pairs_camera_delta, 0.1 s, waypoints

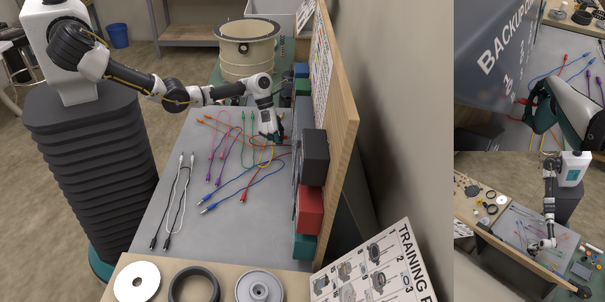R 206 -44 1178, 50 58 64, -21 80 -56, 2, tips 18 34 106, 19 57 108, 6 45 63, -10 44 56, -23 42 50. Base. Camera 1583, -5 -77 -64

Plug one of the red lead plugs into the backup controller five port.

position x=+6 y=-1 z=-1 grip=-2 thumb thumb_x=+2 thumb_y=+10 thumb_z=-6 index index_x=+2 index_y=-11 index_z=-6 middle middle_x=+0 middle_y=-1 middle_z=+0 ring ring_x=-1 ring_y=+0 ring_z=+0 little little_x=+0 little_y=+0 little_z=+0 | base forward=+1 left=+0 turn_left=+0.0
